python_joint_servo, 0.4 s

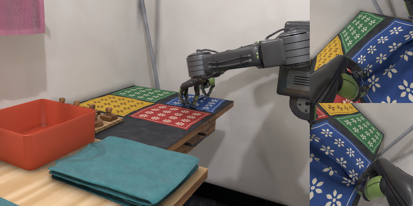R joints 78 59 -95 92 62 -42 36, 559 -299 783, -1 1 -100, 98 19 -1, 0, tips 15 36 124, 18 50 123, 7 45 62, -10 43 56, -22 42 51. L joints 75 1 -93 76 -141 74 -99, 543 -93 783, 0 0 -100, -100 5 0, 22, tips 15 -28 124, 21 -60 125, 4 -70 125, -12 -60 121, -28 -62 109. Torso joints 344. Base. Camera -176 1244 1201, 55 -79 -27, -82 -57 2
right.servo_j([1.357, 1.022, -1.665, 1.611, 1.088, -0.735, 0.620])
right.gripper.move(0.000)
right.move_thumb(0.015, 0.036, 0.124)
right.move_index(0.018, 0.050, 0.123)
right.move_middle(0.007, 0.045, 0.062)
right.move_ring(-0.010, 0.043, 0.056)
right.move_little(-0.022, 0.042, 0.051)
left.servo_j([1.309, 0.023, -1.625, 1.324, -2.454, 1.290, -1.736])
left.gripper.move(0.022)
left.move_thumb(0.015, -0.028, 0.124)
left.move_index(0.021, -0.060, 0.125)
left.move_middle(0.004, -0.070, 0.125)
left.move_ring(-0.012, -0.060, 0.121)
left.move_little(-0.028, -0.062, 0.109)
torso.move(0.344)
base.move(0.000, 0.000, 0.000)

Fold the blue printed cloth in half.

right.servo_j([1.373, 1.030, -1.656, 1.626, 1.101, -0.757, 0.613])
right.move_thumb(0.017, 0.052, 0.119)
right.move_index(0.019, 0.040, 0.119)
right.move_ring(-0.011, 0.043, 0.056)
right.move_little(-0.021, 0.041, 0.051)
left.servo_j([1.331, 0.029, -1.613, 1.342, -2.434, 1.310, -1.742])
left.gripper.move(0.025)
left.move_thumb(0.015, -0.027, 0.124)
left.move_index(0.021, -0.067, 0.126)
left.move_middle(0.004, -0.067, 0.125)
left.move_ring(-0.012, -0.067, 0.121)
left.move_little(-0.028, -0.069, 0.109)
